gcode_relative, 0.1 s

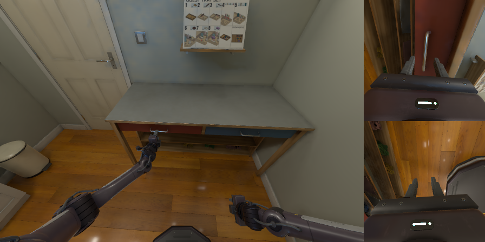R 302 -269 606, 37 0 -93, -93 -1 -37, 35. L 706 178 705, 96 -6 -26, 26 -2 96, 50. Base. Head 0 43. Camera 137 -1 1376, 73 0 -68, 0 -100 0

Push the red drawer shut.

T2 G91 G1 X-15.0 Y0.8 Z1.3 A0.0 B0.0 C0.0 S52.7
